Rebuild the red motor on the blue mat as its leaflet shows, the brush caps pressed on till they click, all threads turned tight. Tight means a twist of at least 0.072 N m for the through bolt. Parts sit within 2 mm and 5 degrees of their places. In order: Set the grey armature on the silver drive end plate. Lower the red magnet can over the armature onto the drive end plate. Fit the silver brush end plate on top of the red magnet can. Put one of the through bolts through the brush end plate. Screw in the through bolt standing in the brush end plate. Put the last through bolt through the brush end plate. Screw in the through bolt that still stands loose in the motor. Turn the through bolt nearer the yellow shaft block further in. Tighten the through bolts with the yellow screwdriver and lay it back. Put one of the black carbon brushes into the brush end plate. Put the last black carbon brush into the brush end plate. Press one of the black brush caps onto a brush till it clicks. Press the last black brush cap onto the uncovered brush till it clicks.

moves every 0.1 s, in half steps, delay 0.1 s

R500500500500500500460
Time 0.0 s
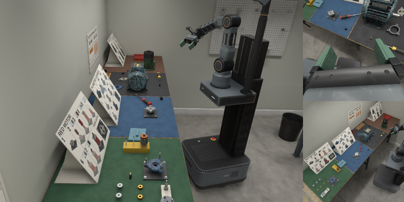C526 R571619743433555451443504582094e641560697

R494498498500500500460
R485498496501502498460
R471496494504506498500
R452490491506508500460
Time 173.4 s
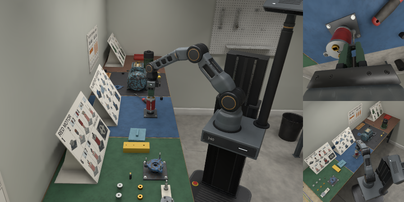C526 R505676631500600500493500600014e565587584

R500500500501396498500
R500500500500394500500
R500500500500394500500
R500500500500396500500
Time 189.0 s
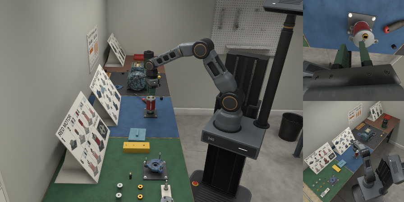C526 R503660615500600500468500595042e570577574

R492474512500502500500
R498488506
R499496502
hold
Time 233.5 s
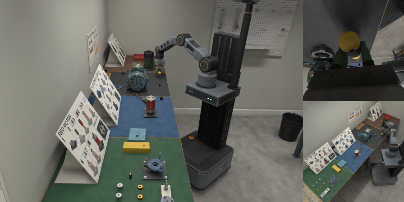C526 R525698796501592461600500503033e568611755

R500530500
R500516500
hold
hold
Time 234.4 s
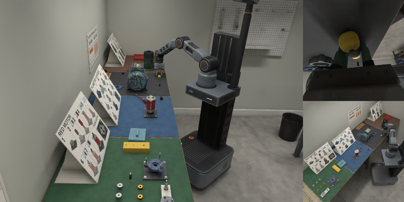C526 R525704796501592461600500503033e568614756

R500506500
R500506500
R500508500
R500500500
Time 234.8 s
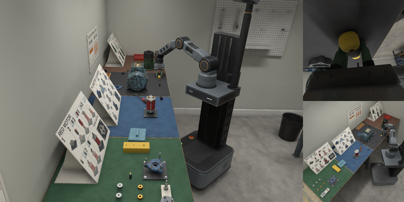C526 R525704796501592461600500503033e567615757

hold
hold
hold
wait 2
R500500500499500502519
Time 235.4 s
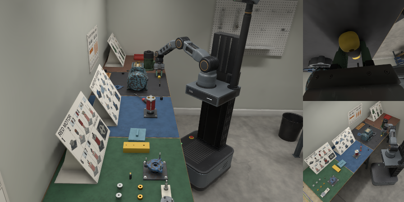C526 R525704796501592461600500503033e568614756

hold
hold
hold
hold
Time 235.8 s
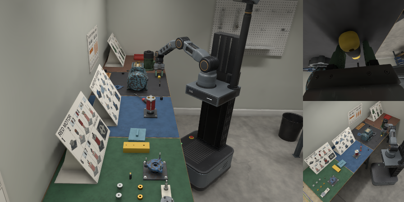C526 R525704796501592461600501503052e568614757

hold
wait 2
R500486503
R499470504501500498474
R502446501503500500500
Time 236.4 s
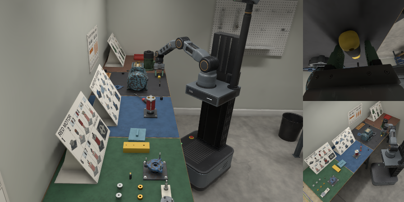C526 R525702797501592461600500503052e568613756

R501432493507500501500
R500450469517500501500
R500478442528500501500
R503492429536500501500
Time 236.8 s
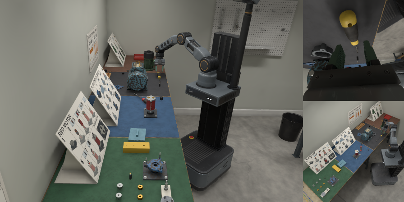C526 R525691792500595470600500503038e570596747

R504494424537498503500
R504496424538498501500
R503496426537496500500
R503496429536496501500
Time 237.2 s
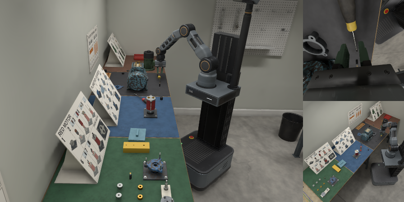C526 R525690776500600499600500505026e572581731

R502496433534496503500
R501496440530496502500
R501496446524496502500
R500496453521496503500
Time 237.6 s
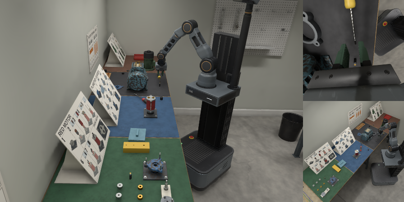C526 R526689762498597524600500508026e573574719

R501496456523496501500
R501496456524496502500
R500496453523496504500
R500496450523494504500
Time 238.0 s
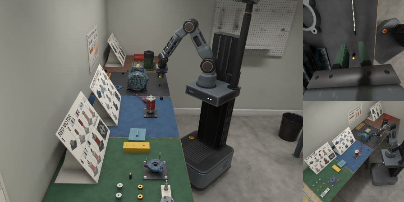C526 R526688751495591541599500512026e573572711

R500494448527494505500
R501492443529494506500
R500494445527492505500
R498496459520494504500
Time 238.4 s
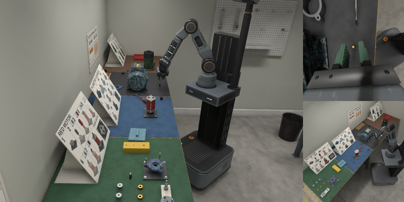C526 R526686739489580559598501517026e572572702

R498498475513496503500
R501498490
hold
R500500500500500500500
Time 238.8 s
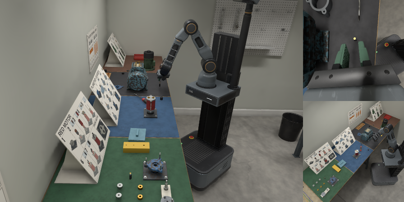C526 R525686734486575565598501520026e571572699

hold
hold
R499506504
R498512509
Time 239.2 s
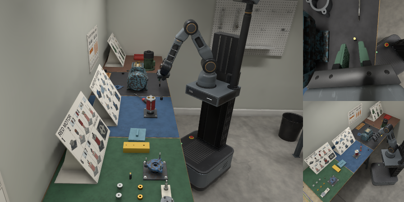C526 R525686734486575565598501520026e570573699

R497520516
R498528524
R495534530
R493534530
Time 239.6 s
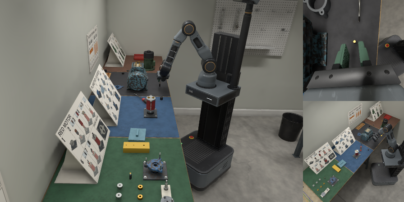C526 R525692739486575565598501520026e565577702

R494532529
R496530526
R496522517
R498514512
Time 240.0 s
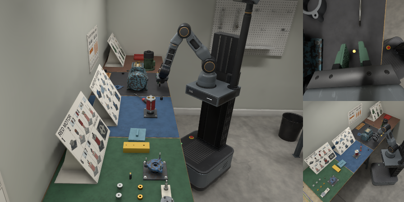C526 R524698745486575565598501520026e560581706

R499506504
hold
hold
R500500500501500498474
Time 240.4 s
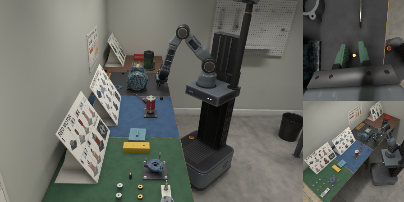C526 R523700745486575565598501520026e559582707

hold
hold
hold
hold
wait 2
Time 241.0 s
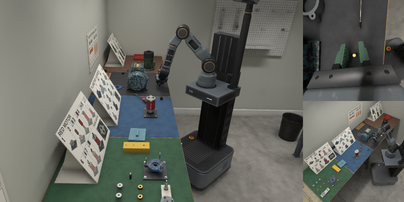C526 R523700745487574565598500520022e559582707

hold
hold
hold
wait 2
R500486500
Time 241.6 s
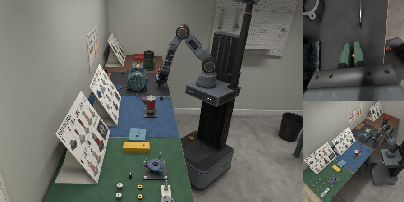C526 R523700745487574565598500520009e559582707

R500472497
R497454485500496500500
R493442468500490500500
R487450439500480500500
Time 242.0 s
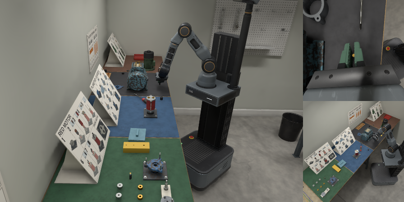C526 R523692743485574565597500523009e566576703

R479468414500470500500
R477476404500464500500
R477476404500464500500
R477476404500464500500
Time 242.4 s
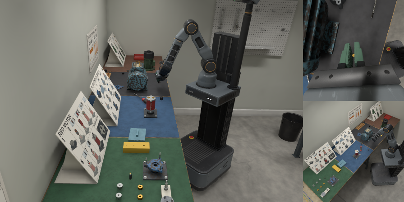C526 R518683722468574559588500547009e573571694

R475478403498464499500
R475478403498462499500
R476476401499462502500
R476474398499464502500
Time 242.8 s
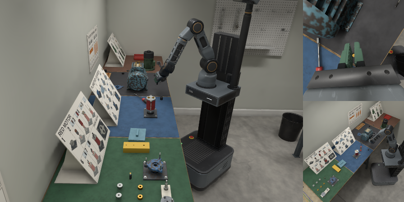C526 R512678700453574548572500570009e579568687

R475474397500464500500
R475476397500464500500
R477476397500466500500
R477474397500466500500
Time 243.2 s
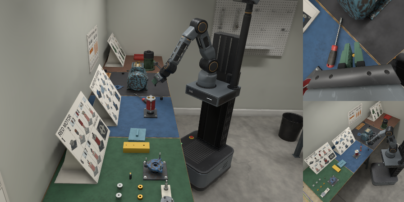C526 R508673680443574536553500585009e583568682

R476474398499466502500
R476474398497468500500
R476474396498470499500
R479474395500472500500
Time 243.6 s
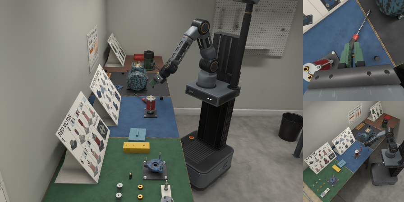C526 R503667657437575520531500595009e584568677

R479474395500472500500
R479474398499474502500
R479478401499476502500
R482494414500480500500
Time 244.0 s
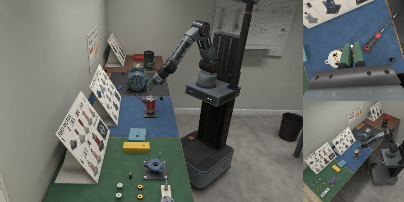C526 R498662634433574507511500599009e582571671

R485512432500484500500
R491524461
R497524485
R500516497
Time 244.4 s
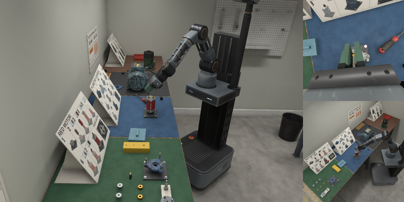C526 R495665621433574501502500600009e579575665

hold
hold
hold
hold
R502504501
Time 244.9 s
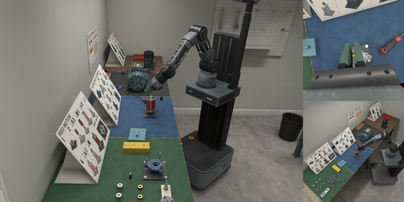C526 R495666621433574501502500600009e578576665

R503508503
R502510501
R500508500
R500508500
